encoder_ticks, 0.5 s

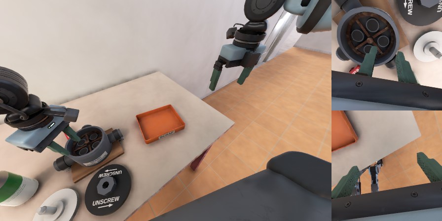R joints 2 129 39 106 123 -83 37, 468 -337 250, 0 0 -100, 0 -100 0, 110. L joints 141 48 -104 115 -78 85 129, 462 211 138, -1 -1 -100, -89 45 1, 36. Torso joints 341. Base. Camera 212 -25 463, 66 -22 -72, -31 -95 0
2070,3516,2489,3252,3443,1098,2464,110,3649,2590,865,3358,1165,3014,3512,36,341,0,0,2048

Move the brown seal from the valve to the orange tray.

2071,3515,2489,3252,3443,1097,2463,110,3595,2522,826,3276,1118,2949,3496,36,340,0,0,2048
